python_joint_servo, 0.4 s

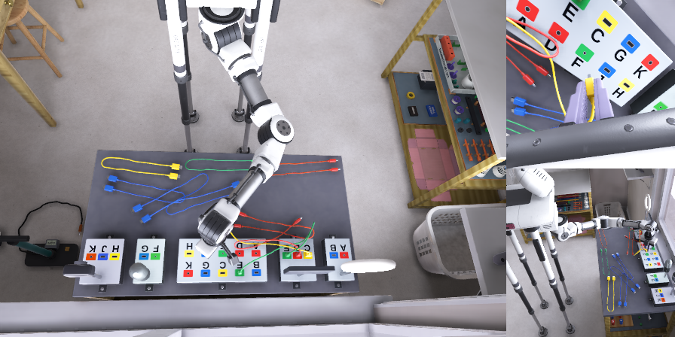R joints -31 75 72 75 -70 -103 93, 852 -44 910, 0 1 -100, 73 -68 0, 11. Torso joints 668. Base. Camera 1049 -52 1980, -38 13 -92, 8 99 10
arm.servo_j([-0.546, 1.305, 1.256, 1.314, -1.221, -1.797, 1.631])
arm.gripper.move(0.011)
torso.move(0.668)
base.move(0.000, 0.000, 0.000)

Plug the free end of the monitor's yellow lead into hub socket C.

arm.servo_j([-0.452, 1.321, 1.097, 0.886, -1.368, -1.755, 1.553])
arm.gripper.move(0.000)
torso.move(0.669)
